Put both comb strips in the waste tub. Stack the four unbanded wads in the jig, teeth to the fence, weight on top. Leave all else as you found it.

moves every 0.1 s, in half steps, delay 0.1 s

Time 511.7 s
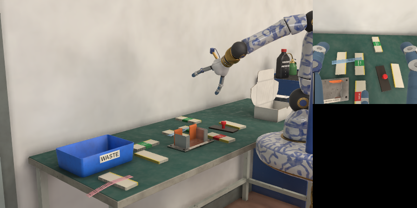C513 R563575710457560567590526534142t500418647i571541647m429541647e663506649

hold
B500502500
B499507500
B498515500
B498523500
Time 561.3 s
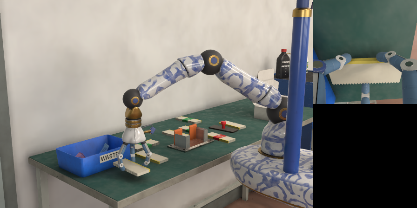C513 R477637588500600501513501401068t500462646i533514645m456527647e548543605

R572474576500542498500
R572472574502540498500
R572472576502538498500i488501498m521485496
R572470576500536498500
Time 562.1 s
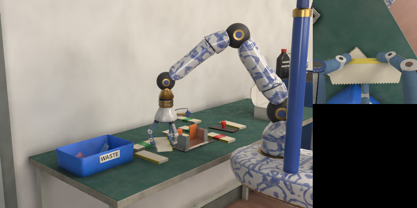C513 R509625620500600501456501410068t500462646i533515645m456526647e575519615

R562478585502540498500
R557482587500540498500
R557488589500540500500
R553494591500542500500
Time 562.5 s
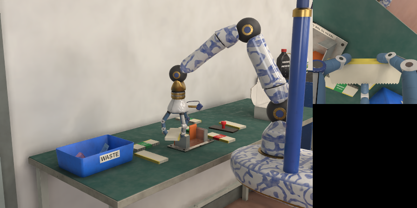C513 R522621638501600500431501427068t500462646i532516645m455526647e586514618

R551496593500546500500
R549500595500548500500
R547504593500548500500
R543504586502540500500e497506518
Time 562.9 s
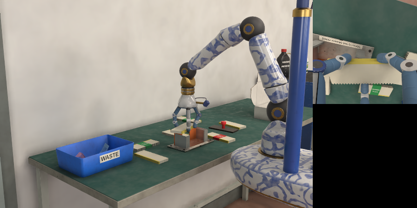C513 R533621658500600500410500456068t500462646i532516645m455526647e590513622

R540504578502530500500
R529504558502516500500
R518502537500508500500
R507500516
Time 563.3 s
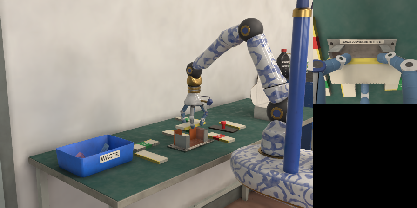C513 R541622673500600500404500473068t500462646i532516645m455526647e590514626

hold
R500500500502500500500i488502498
hold
hold
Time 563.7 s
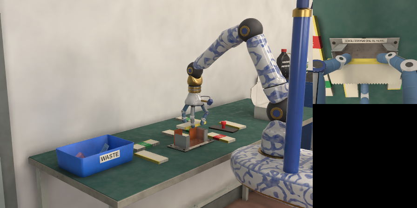C513 R541622674500600500403500474068t500462646i532516645m455526647e590514627

R500510498
R500524500i490496497m523487496
R500534500
R500540500
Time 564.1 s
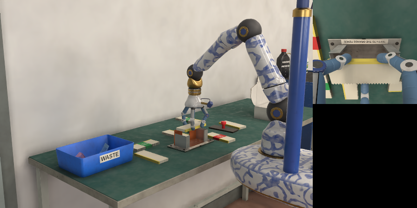C513 R541625674500600500403500474068t500462646i532515645m455526647e589515628

R502546500500498500500
R500550500i489500498m521486496
R500554500500500500500
R500552498t500510498i492502499m522486496
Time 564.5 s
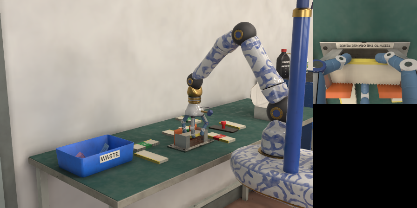C513 R542636674500600500404500474066t500462646i531513644m455526647e585518631

R500540498
R500526500t500508498i494500499m517489498
R500512500t500503500i498501500m506496500
Rt500499500i500500499m499500500
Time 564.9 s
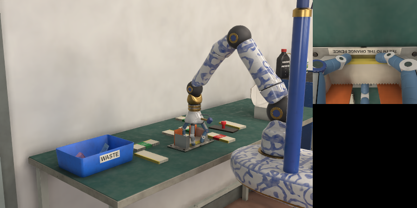C513 R542643674500600500403500474066t500462646i531513645m455526647e581521635

Rt500498500i501501500m499500500
Rt500498500i502501500m499501501
Rt500498500i502502501m498501501
Rt500492500i507506501m495503501
Rt500483500i515512501m489507500
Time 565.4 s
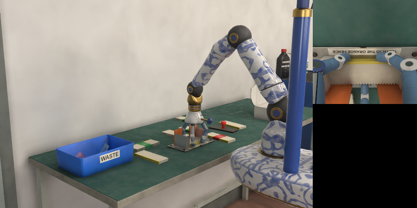C513 R542643674500600501403500474072t500459646i533514645m453527647e581521634

Rt500482500i517513501m485509499
Rt500489500i516513500m485509498
Rt500497500i514512500m492504499
Ri512510500m502499501
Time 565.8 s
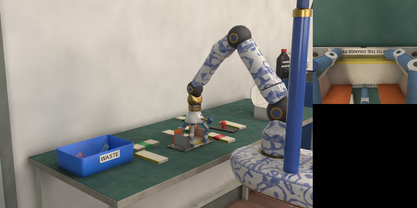C513 R542643674500600500403500474106t500442646i547526646m438536646e581521635

Ri508507500m507496501
Rm508496501
Ri500501500m501499500
R500500498t500502501i495496501m504498501
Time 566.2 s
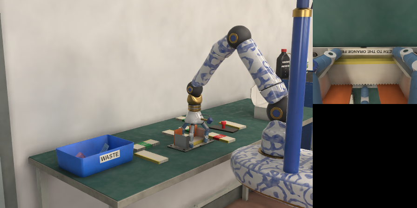C513 R542644674500600500403500474111t500442646i556534646m441534646e581522635

R502500498t500507501i487491502m512493502
Rt500513500i480487501m519489502
Rt500513499i481488500m520489501
Ri485491499m516491500
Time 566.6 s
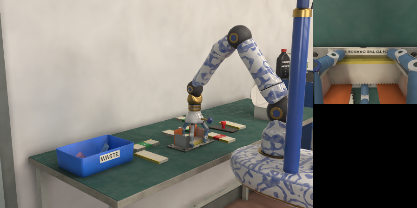C513 R542643674500600500404500474089t500451647i545526647m450529648e581521635

Rt500487500i511507499m496502498
Ri517511500m493504499
Ri520512499m492505498
Ri516510499m496503499
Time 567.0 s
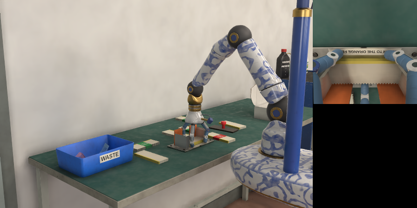C513 R542643674500600500403500474097t500443647i547527647m450529647e581521635

Rt500499500i511507498m499500500
R500498500i506503499
R500488500i496497501m501500501
R500472500i493495501
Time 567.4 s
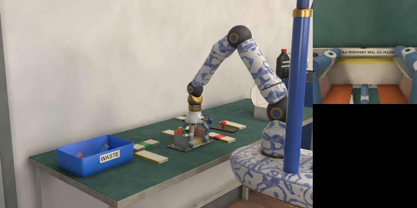C513 R542643674500600500403500474110t500441647i560535645m447530646e581521635

R500446500
R498426498t500501500i497498501m502499500
R493424490500508500500t500502500i495497501m503498500
R483432479500520498500
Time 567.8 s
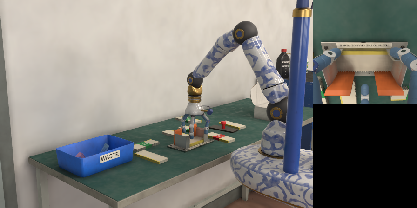C513 R541631673500600500403500475103t500441647i553530646m449530647e586517630

R464440462498544498500t500503500i496498500
R447450447500564498500t500505500i493496500m508495500
R433466438500572500500t500499500i499500500m501500500
R423486434500572500500t500503500i494497500m506497500
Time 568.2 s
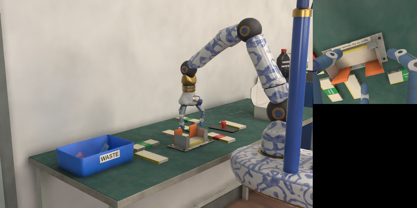C513 R533619664501600501401501511092t500445647i547527647m454527647e588514623

R419504434500570500500t500499500i502501500m497502500
R417518434500568500500
R419528436500566502500
R421534438500564502500
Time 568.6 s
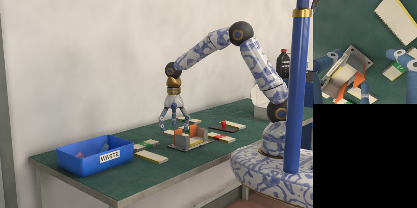C513 R515620650502600501419501559094t500444647i547527647m453527647e579517618

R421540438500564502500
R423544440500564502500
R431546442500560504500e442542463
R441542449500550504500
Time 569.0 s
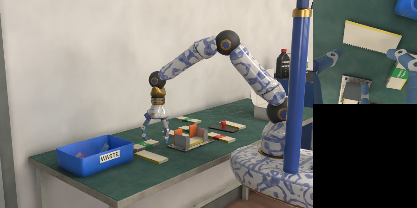C513 R500628639502600500450501587095t500444647i548528647m452528647e565526613

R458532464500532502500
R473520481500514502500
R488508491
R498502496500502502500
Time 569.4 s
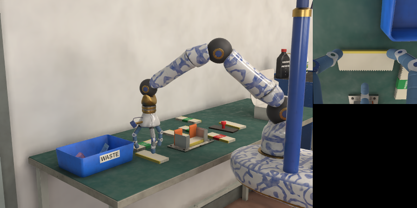C513 R490635630501600500474500597095t500444647i548528647m452528647e557533607

hold
hold
R504498506
R509498513
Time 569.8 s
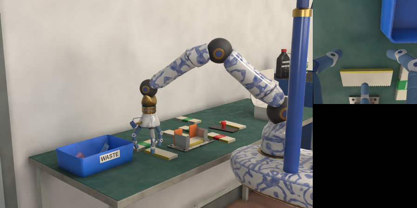C513 R490635630500600500475500597095t500444647i548528647m452528647e557533607

R519498523500498498500
R524498529
R519498527500498500500
R513498519500498502500
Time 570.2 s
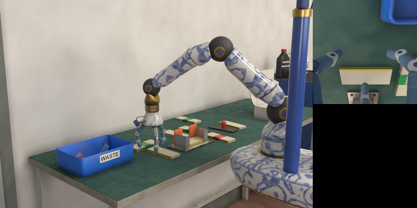C513 R494635635501600500474500597095t500444647i548528647m452528647e558531609

R507500510
hold
hold
hold
R508506506
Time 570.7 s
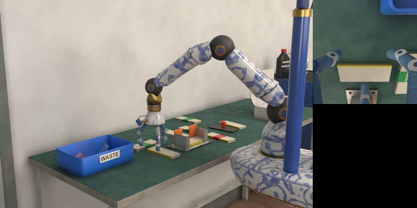C513 R495635637500600500473500596095t500444647i548528647m452528647e559530610

R515516515
R527526527
R532532534
R527530527
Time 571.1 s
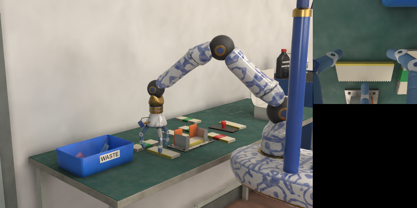C513 R498638640500600500473500596095t500444647i548528647m452528647e560530612

R517528517t500503500i498499500m502499500
R508524506t500509500i493496500m507496500
R504520502t500512500i490494500m510494500
R500512500t500511500i490494500m510494500
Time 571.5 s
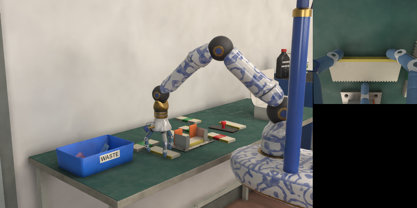C513 R502644644500600500473500596090t500447647i546527647m454527647e559531615

Rt500507500i490494500m498501500
Rt500499500i493496500m501500500
Rt500504499i493497499m509496499
Rt500509498i488493498m517491498
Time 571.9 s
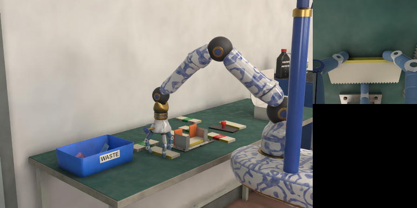C513 R502645644500600501473499596079t500456647i541523647m455525647e559532614

Rt500514497i483491496m522488496
R502504500t500512498
Rt500513497i485495497m522487496
Ri487499498
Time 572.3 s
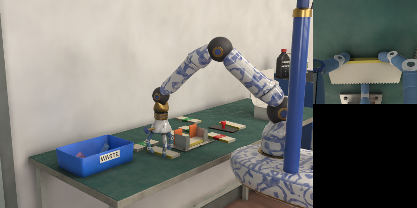C513 R502645644500600501473499596071t500459646i535517645m457526646e558532614

Ri487500498m521486497
Rt500512498
hold
R500500500i486501498m520485496
R500488500
R502472502498498500500
R508450506498488500500i487501497m521484496
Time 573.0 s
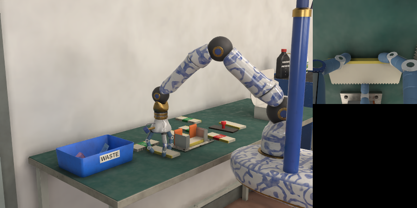C513 R502644644500600500473500596070t500461646i534519646m455526646e559531614

R513436511498474500500i487493496m523487496
R521432517498458500500
R529434522498444500500
R539438528498438500500i488498497
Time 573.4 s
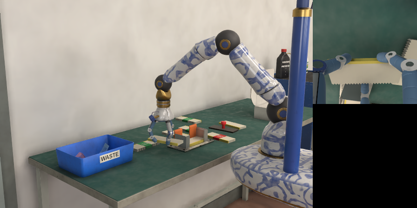C513 R505632646500600499456501590068t500462646i533515645m455526646e566525616

R550442535498436500500
R560454541500436500500i487501498m522485496
R566466548500436500500
R565482550500436500500
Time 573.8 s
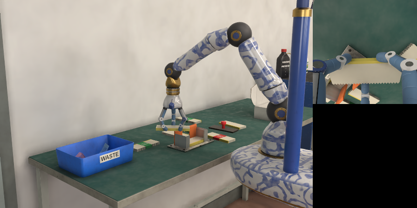C513 R517620655500600499416501554067t500462646i533514645m456526646e578518620

R567492552500436500500
R563502549500436500500
R558510547502436500500i487502497m522485496
R552516543502440500500
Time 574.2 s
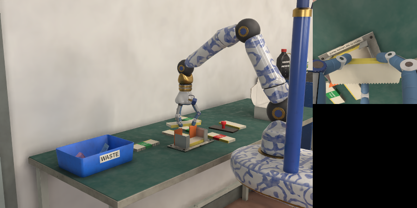C513 R531619665500600499400500509067t500462646i532515645m455526646e587515623

R546518540502448500500
R536516534502464498500
R525512523502480498500
R513506513502490500500
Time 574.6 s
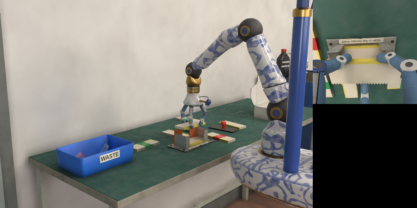C513 R540622673500600500403500476067t500462646i532516645m454526647e590514627

hold
hold
R500500500i487502498m522485496
R500502500
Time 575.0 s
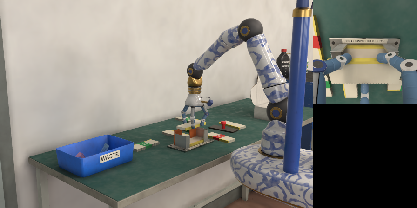C513 R541623674500600500404500473067t500462646i532516645m454526647e591514628

R500510500500502500500
R500518500500504500500
R500528500i490496497m524488496
R500534498
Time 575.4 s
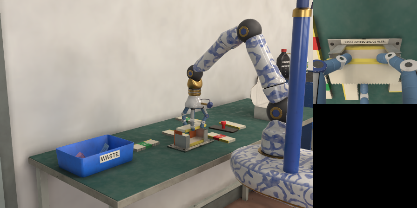C513 R541626674500600500403500475067t500462646i531516646m454525647e590515629

R500538500
R500540500
R500544500i488500497m522485495
R500544500
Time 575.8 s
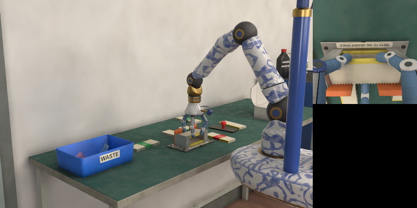C513 R541633674500600500403500475067t500463646i532514645m455526647e586518632

R500534500
R500520500t500507498i492499498m517489497
R500508500t500502500i497500500m506496500
Rt500499500i501500500m500501500
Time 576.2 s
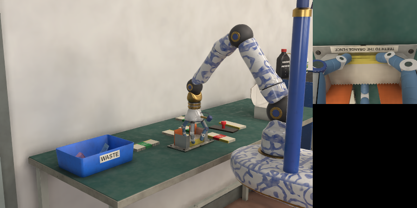C513 R541641674500600500403500475067t500462646i532514645m455526646e583520635

Rt500499500i501501500m499501500
R500502500t500498500i502502500m499501500
Rt500498500i502502500m498501500
Rt500492500i507505500m496502500
Rt500483500i514511501m490505500
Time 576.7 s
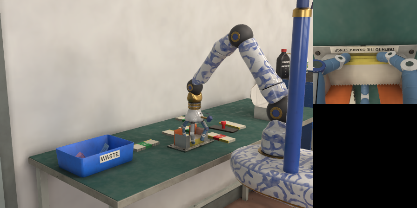C513 R541641674500600500403500475072t500460646i534515645m453528646e583520635

Rt500482500i515512501m490506500
Rt500489500i511510501m494504500
Rm499501500
Rm502499500
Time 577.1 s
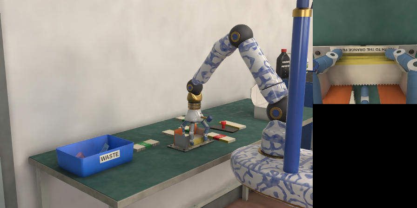C513 R541641674500600500403500475102t500442646i548526646m443533647e583520635

Rm503498500
Rm504497500
Rm504497500
R502498500m504497500
Rt500498500i502502500m502499500
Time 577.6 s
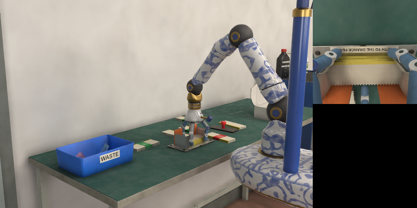C513 R541641674500600500403500475101t500442646i550528647m447531646e583520635

hold
hold
hold
R502486500
R502470500
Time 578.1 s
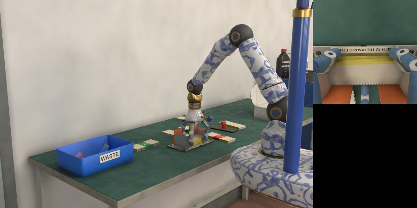C513 R542641674500600500403500475102t500441646i551530647m449529646e583520635

R500448500
R500432504500502500500t500503500i498499500m503499500
R501428522498508500500t500504500i496497500m505497500
R506436544498516500500t500511500i487492500m513492500
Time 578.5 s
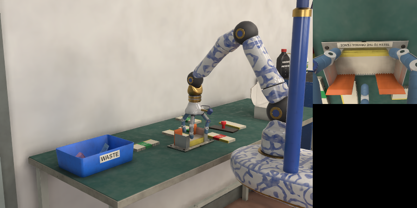C513 R542631674500600501403500476102t500441646i551530647m449529646e588516631

R521448565498530500500t500501500i498499500m502499500
R538458580498542502500m498501500
R553472587498548502500i505503500e503508522
R564486585498550500500
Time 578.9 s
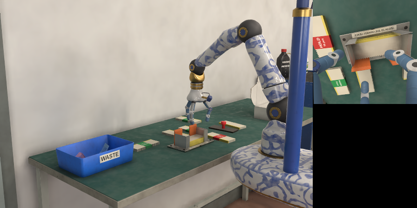C513 R546619687499600499400499496090t500446646i546526647m455526647e591516633

R568498584498550500500
R572506582500548500500
R572514580500550500500
R570518578500550498500
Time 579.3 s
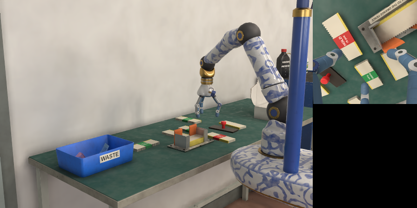C513 R559617703498600498404499529095t500444646i548528647m452528647e592519640

R572522580500550498500
R570524580500552498500
R568528580502554498500
R566530580502556498500
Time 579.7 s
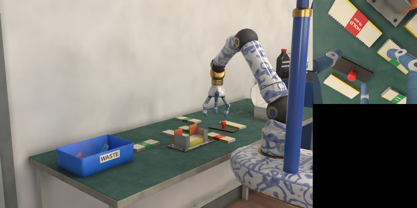C513 R576622723498600498425500567095t500444646i548528647m452528646e592526651

R564534581502562498500
R560536583502568498500
R552536579502562498500
R542534570502548498500
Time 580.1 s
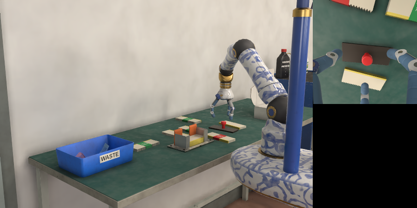C513 R590629740499600499463501593095t500444646i548528647m452528646e593538665

R529526554502530498500
R514516533504514500500
R505506514
R502502504
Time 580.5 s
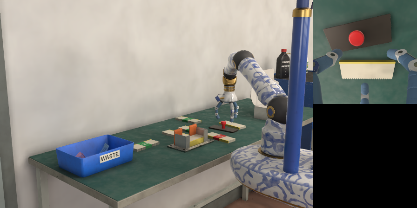C513 R597634751500600499487501599095t500444646i548528647m452528646e596549674

hold
hold
R504506504
R511514511
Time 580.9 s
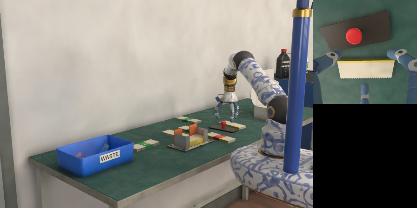C513 R597635753500600500488500599095t500444646i548528647m452528646e596549674

R519526517500498500500
R521534519
R515534515
R508526508t500504500i498499500m503499500
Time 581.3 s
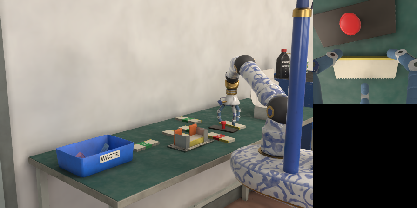C513 R601641756500600500487500599095t500444646i548528647m452528646e598555678

R502520504t500510500i493496500m507496500
R502518500t500513500i490494500m511494500
R500510500t500512500i490494500m506496500
Rt500499500i490494500m498501500
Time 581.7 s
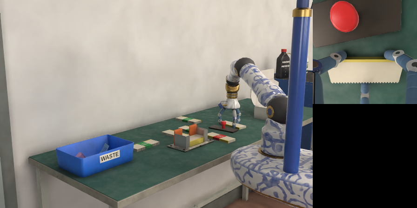C513 R602645757500600501487499599082t500453647i543525647m457526646e599558679

Rt500499500i496498500m501499500
Rt500505499i493496499m510495499
Rt500512498i487493497m516491498
Rt500515498i482490496m521489497
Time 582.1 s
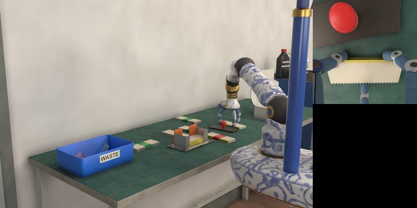C513 R601645757499600501487499599081t500454646i541524647m455525646e599557679

Ri485493497m520488497
Rt500514497i486496497m521486496
R500502500498500500500i488500498
Rm521485496
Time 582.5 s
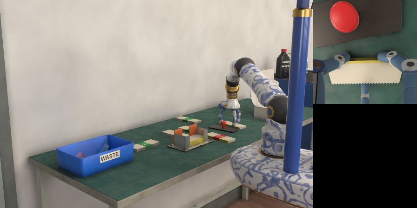C513 R602645757500600501487499599070t500460646i534516645m456526646e599558679

Rt500511498i487501498
hold
Ri487502498m520484496
R500490500
R498476498i486503498
R491458485500494500500i488495497m523487496
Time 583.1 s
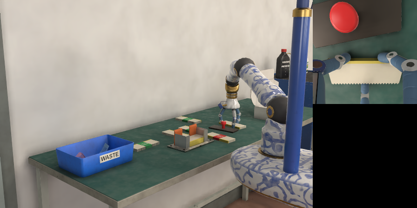C513 R602645757500600500487500599070t500460646i533518645m455526646e599558679

R479446473500488500500
R464436456500474500500
R455432444500460500500
R449434433500450500500e477424437
